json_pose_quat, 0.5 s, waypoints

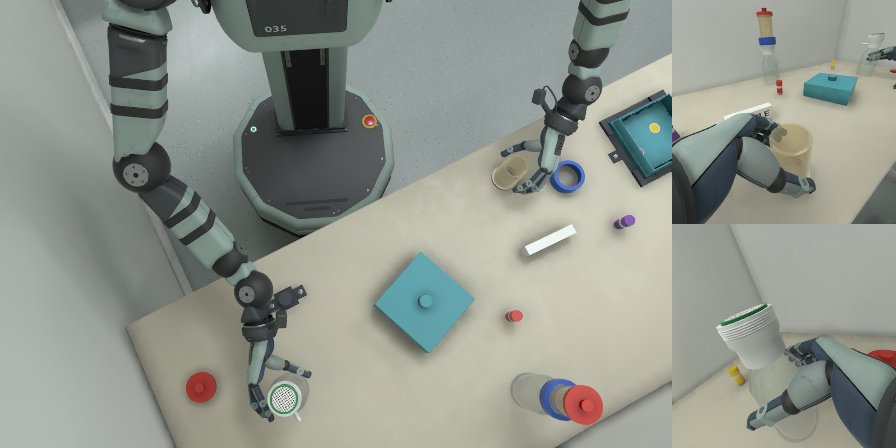R 694 -72 860, 68 65 -34, 69 -72 0, 81, tips 13 -11 103, 18 89 104, 3 89 105, -11 90 102. L 292 411 829, 13 -70 -70, -98 -18 0, 66, tips 13 0 104, 18 -79 105, 3 -79 105, -10 -79 102. Base. Camera 608 16 1906, -21 2 -98, 8 100 1
{"right": {"position": [0.694, -0.072, 0.860], "rotation": [0.214, -0.760, -0.305, -0.532], "gripper": 0.081, "thumb": [0.013, -0.011, 0.103], "index": [0.018, 0.089, 0.104], "middle": [0.003, 0.089, 0.105], "ring": [-0.011, 0.090, 0.102]}, "left": {"position": [0.292, 0.411, 0.829], "rotation": [0.245, 0.709, -0.591, 0.298], "gripper": 0.066, "thumb": [0.013, 0.000, 0.104], "index": [0.018, -0.079, 0.105], "middle": [0.003, -0.079, 0.105], "ring": [-0.010, -0.079, 0.102]}, "base": [0.000, 0.000, 0.000]}

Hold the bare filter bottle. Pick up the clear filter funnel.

{"right": {"position": [0.691, -0.072, 0.861], "rotation": [0.215, -0.763, -0.304, -0.529], "gripper": 0.065, "thumb": [0.013, 0.001, 0.104], "index": [0.018, 0.079, 0.105], "middle": [0.003, 0.077, 0.105], "ring": [-0.011, 0.076, 0.102]}, "left": {"position": [0.291, 0.411, 0.830], "rotation": [0.244, 0.701, -0.602, 0.295], "gripper": 0.044, "thumb": [0.013, -0.013, 0.104], "index": [0.018, -0.069, 0.105], "middle": [0.004, -0.066, 0.105], "ring": [-0.010, -0.067, 0.102]}}
